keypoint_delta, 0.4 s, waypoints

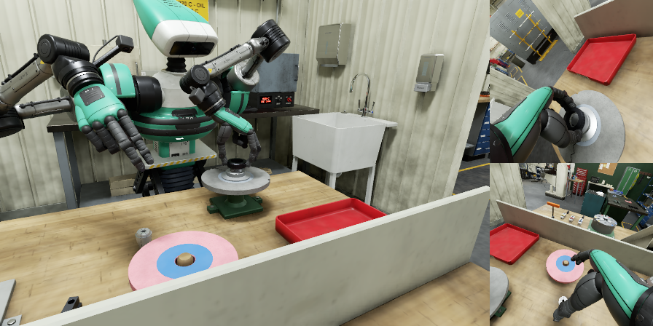R -192 159 512, 38 91 19, 46 -1 -89, 96, tips 15 -12 123, 24 105 124, 6 106 125, -10 40 67, -22 39 59. L -14 235 700, 0 100 1, -100 0 -2, 43, tips 14 -16 124, 24 -74 125, 6 -75 125, -10 -43 56, -22 -42 51. Base. Camera 365, 1 33 95, 100 -2 0

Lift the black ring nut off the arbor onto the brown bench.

R500500500508499485492500517t500514501i500484501m500487500r500500500l500500500 L501494500514501501484501501t502480496i499509498m500510497r500500500l501501501 B500500500
